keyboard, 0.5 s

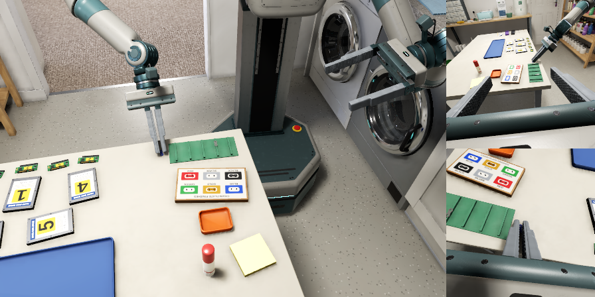R -166 719 691, 19 73 -66, -96 0 -28, 7. L 283 504 692, -93 31 -19, -21 -4 98, 128. Camera 736, 1 72 69, 100 -1 0

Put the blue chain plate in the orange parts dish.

R> a4 r1 w27 e2 z2
